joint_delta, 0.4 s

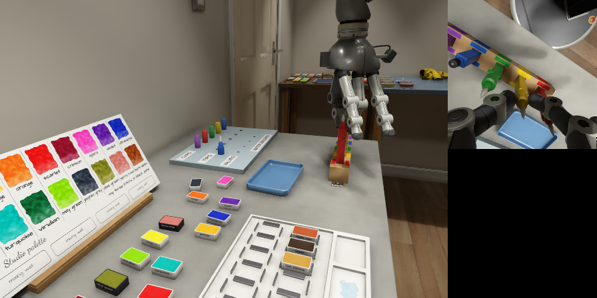R joints -95 50 -68 139 58 59 155, 335 195 119, -4 2 -100, -93 36 5, 14, tips 0 -20 175, 30 110 169, 0 17 178, -30 107 171. Torso joints 829. Base. Camera -135 738 302, 84 -42 -34, -46 -89 -4

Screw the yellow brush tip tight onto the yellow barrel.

R538430561491441408185506t500497500i500501499m500503500r500504497 B500500500
